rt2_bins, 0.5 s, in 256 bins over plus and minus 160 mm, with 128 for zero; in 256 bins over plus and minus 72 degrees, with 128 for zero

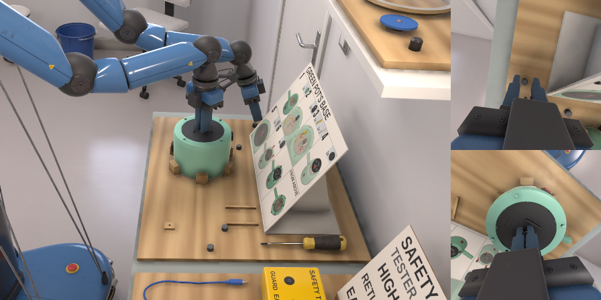R 557 104 139, 0 0 -100, -80 60 0, 8. L 697 330 59, 33 7 -94, 18 -98 -1, 25. Base. Camera 710 -992 870, -6 81 -59, 99 13 7

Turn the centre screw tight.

0 128 128 128 128 128 126 194 128 128 128 128 128 128 188 128 128 128
